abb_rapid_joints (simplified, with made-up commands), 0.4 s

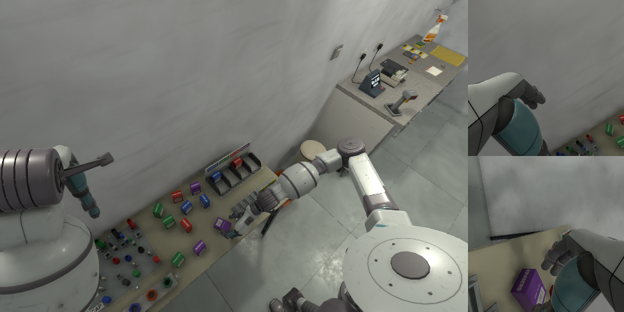R joints 99 47 -109 123 53 -18 -41, 556 34 58, 60 32 -73, -47 88 1, 62, tips 21 16 153, 33 99 154, 9 99 155. L joints 118 52 -38 88 69 -115 23, 681 423 686, 0 0 -100, -100 0 0, 119, tips 21 14 152, 30 -130 154, 6 -130 154. Torso joints 493. Base. Camera 280 344 1197, 41 -42 -81, -63 -77 8
T_ROB_R: MoveAbsJ [99.2,46.9,-109.0,123.0,53.2,-18.2,-40.6], v10, fine, tool0;
T_ROB_R: g_MoveTo 62.0;
T_ROB_R: Set_thumb [21.3,16.3,153.0];
T_ROB_R: Set_index [33.3,98.7,154.3];
T_ROB_R: Set_middle [9.4,98.9,154.5];
T_ROB_L: MoveAbsJ [117.9,51.8,-38.2,88.2,69.1,-114.9,23.4], v10, fine, tool0;
T_ROB_L: g_MoveTo 119.0;
T_ROB_L: Set_thumb [21.5,13.7,151.9];
T_ROB_L: Set_index [29.9,-129.7,153.6];
T_ROB_L: Set_middle [5.8,-130.2,154.5];
Set_torso [492.9];
Set_base [0.0,0.0,0.0];

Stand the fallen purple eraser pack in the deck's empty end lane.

T_ROB_R: MoveAbsJ [98.1,46.3,-109.5,121.9,52.8,-17.8,-40.8], v40, fine, tool0;
T_ROB_R: g_MoveTo 62.4;
T_ROB_R: Set_thumb [21.3,16.4,153.0];
T_ROB_R: Set_index [33.3,98.6,154.3];
T_ROB_R: Set_middle [9.4,98.3,154.5];
Set_base [0.1,0.0,0.0];
